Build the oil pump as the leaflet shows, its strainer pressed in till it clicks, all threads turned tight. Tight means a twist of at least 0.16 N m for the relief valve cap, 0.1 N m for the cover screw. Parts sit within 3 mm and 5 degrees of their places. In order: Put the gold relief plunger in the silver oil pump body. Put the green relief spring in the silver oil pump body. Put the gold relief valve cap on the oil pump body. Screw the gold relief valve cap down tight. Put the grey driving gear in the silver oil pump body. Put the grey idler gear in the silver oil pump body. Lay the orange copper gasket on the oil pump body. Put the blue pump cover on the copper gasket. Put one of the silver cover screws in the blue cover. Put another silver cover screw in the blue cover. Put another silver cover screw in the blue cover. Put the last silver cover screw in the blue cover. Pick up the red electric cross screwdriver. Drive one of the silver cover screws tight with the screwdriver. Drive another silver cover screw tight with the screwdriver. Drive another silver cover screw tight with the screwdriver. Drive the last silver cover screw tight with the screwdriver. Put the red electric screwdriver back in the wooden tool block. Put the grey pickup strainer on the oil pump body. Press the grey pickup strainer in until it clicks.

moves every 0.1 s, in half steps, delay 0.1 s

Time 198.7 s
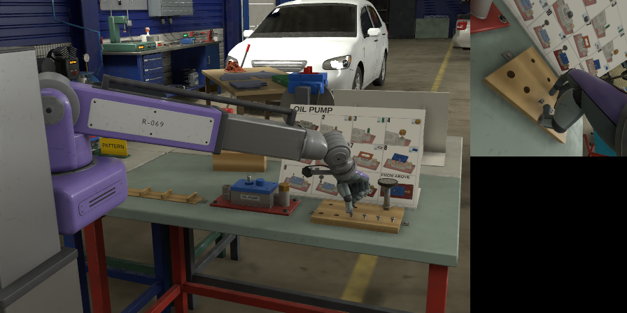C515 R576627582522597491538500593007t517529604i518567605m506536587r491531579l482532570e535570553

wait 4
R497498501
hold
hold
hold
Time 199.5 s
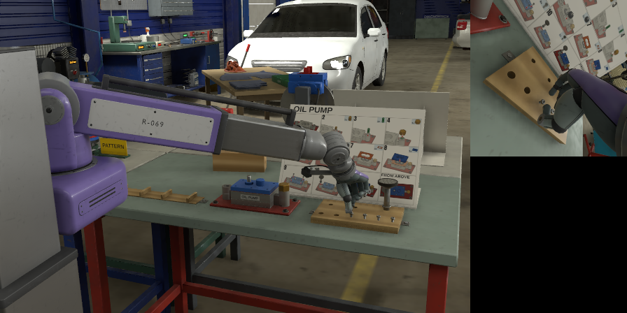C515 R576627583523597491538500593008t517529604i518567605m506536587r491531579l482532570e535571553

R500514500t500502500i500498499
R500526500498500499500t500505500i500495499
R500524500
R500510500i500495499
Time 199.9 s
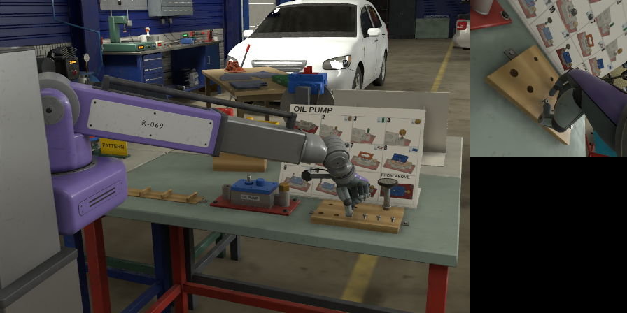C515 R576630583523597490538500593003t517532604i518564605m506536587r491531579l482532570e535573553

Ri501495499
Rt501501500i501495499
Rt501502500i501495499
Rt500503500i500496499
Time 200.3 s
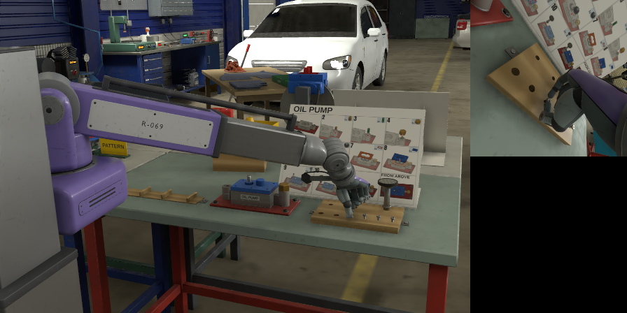C515 R576631583523597490538500593000t518534604i519558604m506536587r491531579l482532570e535574553

Rt500504500i501496499
Rt500500499i500499499r500500499
Rt500502497i500497498m500499497r500499497l501500498
Rt500503497i500497498m500498496r500499496l502499496
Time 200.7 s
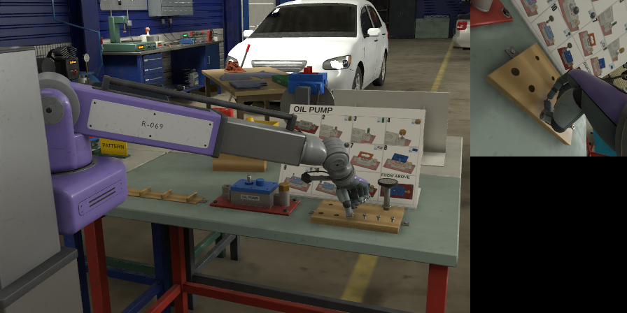C515 R576630583523597490538500593000t518536604i520556603m506536587r491531578l482532570e535574553

Rt501504498m500498496r500499496
R496490502t500502499i500498499m500498496r500499496l501499496
R491474506i501497499m500498496r500499496l501499497
R473460518499498502500m500499496r500499496l501500497
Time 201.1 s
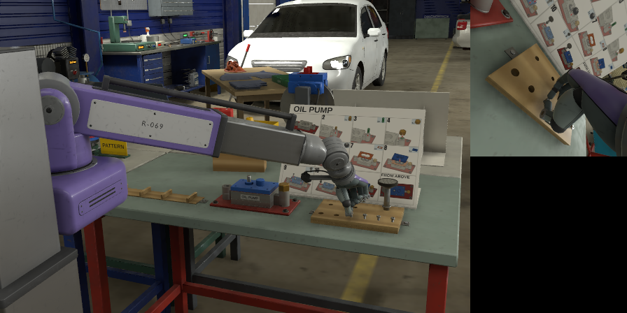C515 R576630583523597490538500593000t518537604i519556603m506534582r492530574l483531565e535573553

R447454539499494504500m500499497r500499496l500500498
R420458557499490504500m500500498r500500497
R407460570499490504500l500500501
R402462573498490506500
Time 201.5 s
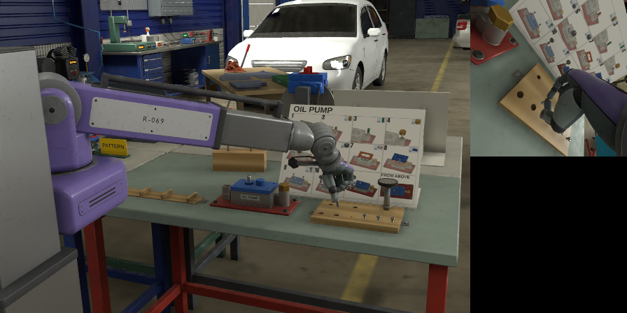C515 R565622591522597491534502594000t518537604i520556603m506533578r492529571l483531562e528567558

R399464574497490508500
R399466574498488506500
R400466572500488507500m500500499r500500498l501501500
R400468572500488507500t500503498i500496497m500500498r500500497l501500499
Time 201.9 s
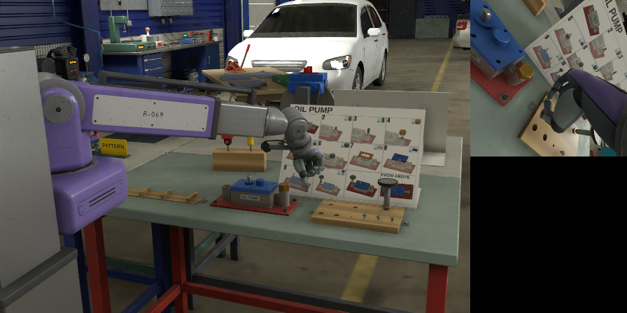C515 R546615605519598490527504596000t518537604i520556603m506533578r492529571l483531563e513560569

R400472572502488508500i500495497m501500497r500500496l501500498
R399476574502488508500m501500497
R399482574503486509500t500504498m500500497r500500496l501500499
R398490576505484511500
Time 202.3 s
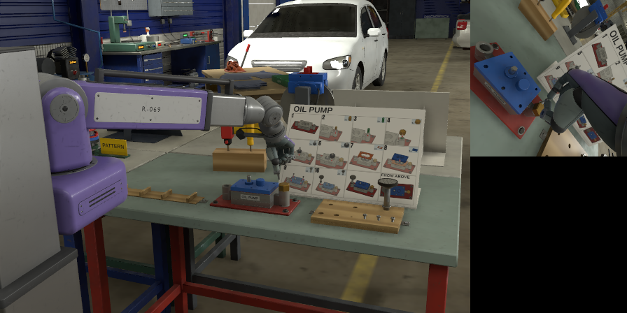C515 R527610619515599492520505598000t518537604i519555603m507533575r492529568l483531560e500555579

R397500573508482513500
R407514565511484512500
R424528555509486511500
R451530537507490507500
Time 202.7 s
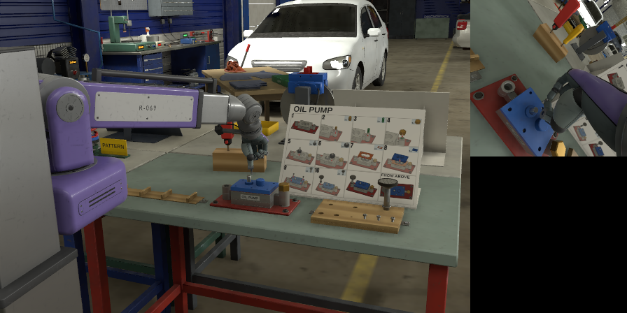C515 R509611632509600497509502600000t518537605i519555603m507533573r492529567l483531559e489555588

R476522518
R492510504503498502500
Rt500503497i501497499
R501500498m500500502r499500500l500500502
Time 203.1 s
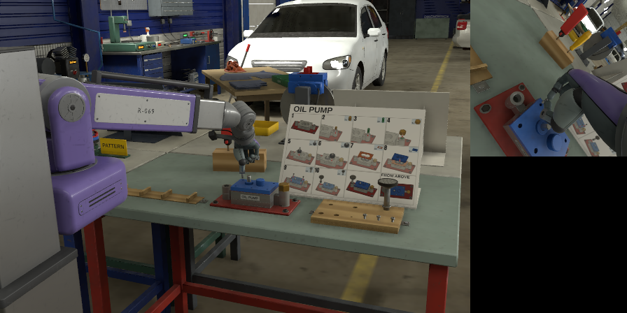C515 R504615636506600500505500600000t518537605i519555603m507533573r492529567l483531559e485559591

Rm500500503r499500501l500501503
Rt500502498i500497498m500500504
Rr500500501l501501503
hold
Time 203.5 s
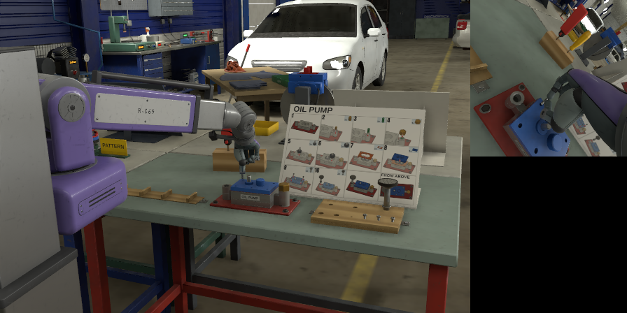C515 R504615636506600500505500600000t518537604i519556604m507533577r492529569l483531561e486559590

hold
hold
R501498498
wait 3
R501502496504500501500
R501506496506500502500
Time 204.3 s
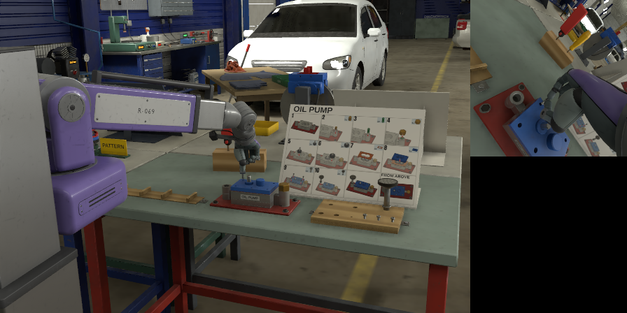C515 R504615636506600500505499600000t518538604i519556604m507533577r492529570l483531562e486559590

R501510496506500502500
R499512497
R499512497
R501512498
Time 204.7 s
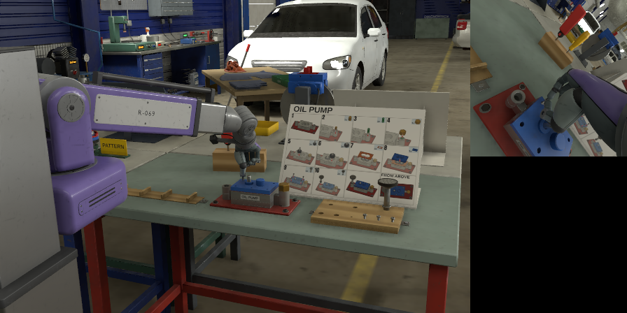C515 R504617635505600503506496600000t518538604i519556604m507533577r492529570l483531562e486562589

hold
R500502500
hold
hold
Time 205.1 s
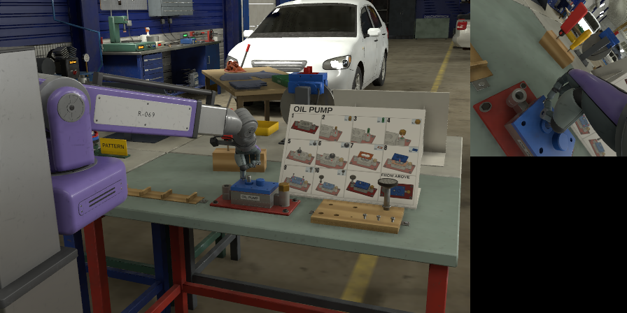C515 R504618635505600503506496600000t518538604i519556604m507533577r492529570l483531562e486563589

hold
R501500498t500501499i501498499r500500499l500500501
Rt501500500i500501500r500500499l501500500
Rt500499500r499500500l501500500
R498500499r499500500l501500500
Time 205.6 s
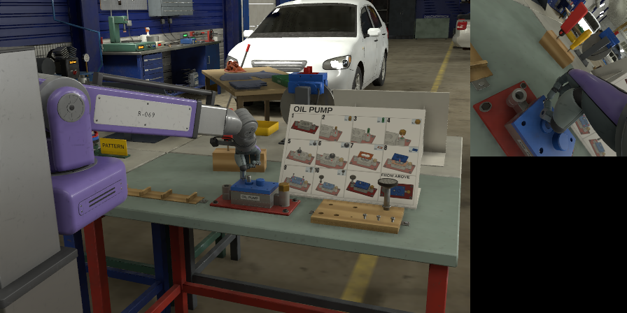C515 R504618635505600503506496600000t519537604i519556604m507533577r492529570l483531562e486563589

Rt499497500i499504501m500501503r500500502l500500502
Rt500494500i499507501m500501505r500501503l499501506
Rt500491501i499509501m500502507r500501503
Rt500493500i499508501r500501503l500501506
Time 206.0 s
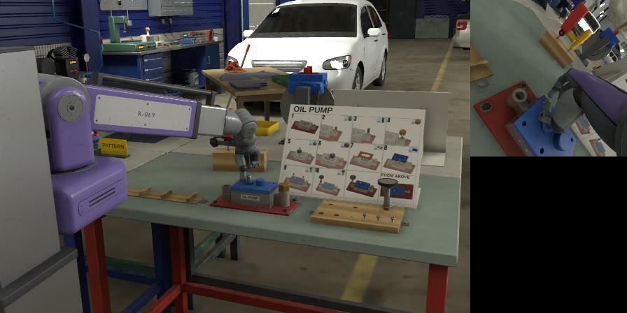C515 R504619635505600503506496600000t518533604i518561605m507534581r492530573l482531565e486563589

Rr500501503
Rm500501502r500501503l500501503
R514486490499502497500t500501500i500499500
R537464474500506490500i500499500
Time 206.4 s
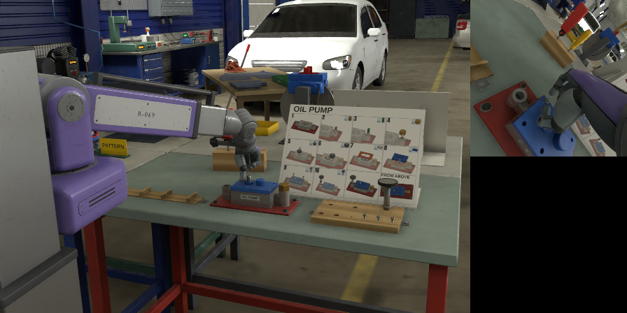C515 R504619635505600503506496600009t518527604i518568605m507536585r492531577l482532569e486563589

R562454455498508482500
R583462438498510474500t499501500m499501501
R596484430500510471500
R600504428506508470500t499500500
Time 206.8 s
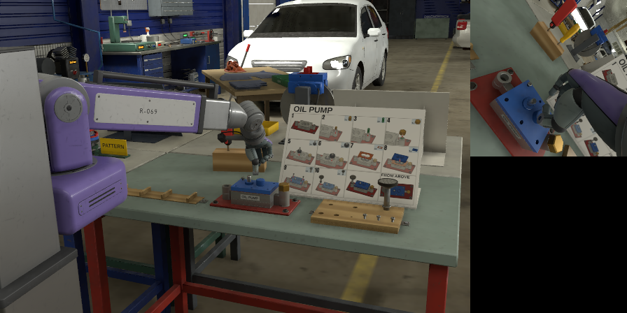C515 R517612627517599502511496599007t518529604i518567605m506536586r492532578l482533570e489558583

R600518428507506471500
R601526426507506471500
R598528427507508476500
R600526428505510479500
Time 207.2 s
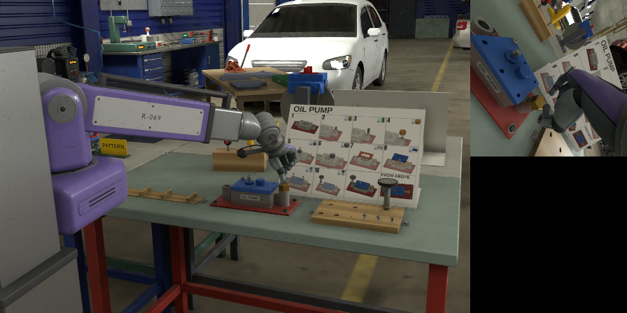C515 R536615613535594506513489598007t517529604i518567605m506536587r492532578l482533570e497562571

R601524426502512489500
R604520426498514496500
R604516426497516505500
R606512427493520510500
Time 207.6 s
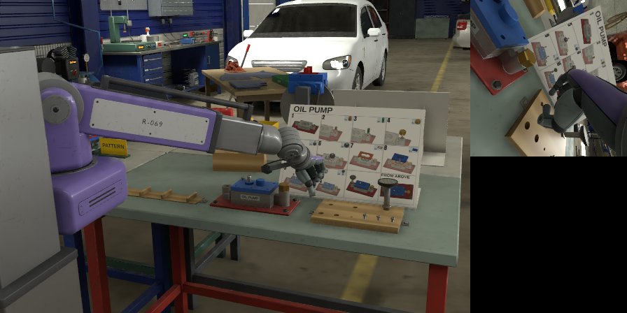C515 R556619599541591504520487597008t517529604i518567605m506536587r492532578l482533570e509568561

R606508427492522516500
R606508427491522520500
R594514433491520520500
R578526446492518516500
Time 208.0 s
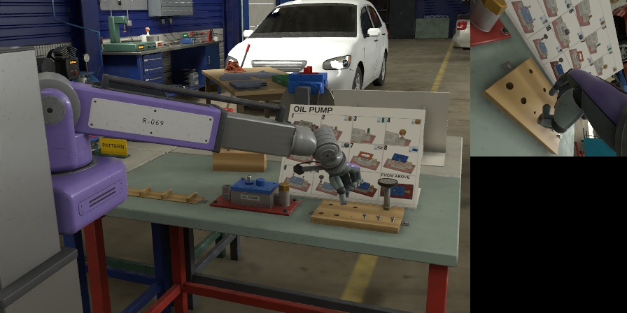C515 R576622585530595495534494594008t517529604i518567605m506536587r492532578l482533570e529568554

R552526463493512510500
R525518481497506505500
R506508495
hold
